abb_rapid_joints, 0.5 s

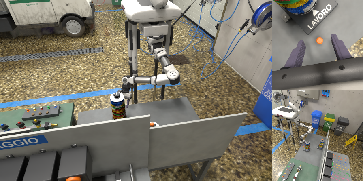R joints -11 80 111 127 -44 -79 89, 521 -337 79, 34 -23 -91, -56 -83 0, 56. Torso joints 672. Base. Camera 1514 -416 1079, -75 14 -65, 20 98 -2
MoveAbsJ [-11.0,80.2,111.0,127.4,-44.4,-79.2,89.0], vmax, fine, tool0;
g_MoveTo 56.2;
Set_torso [671.9];
Set_base [0.0,0.0,0.0];

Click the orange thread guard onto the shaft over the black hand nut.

MoveAbsJ [-11.0,79.4,112.5,126.7,-42.4,-78.4,88.6], vmax, fine, tool0;
g_MoveTo 38.2;
Set_base [-0.2,0.2,0.0];
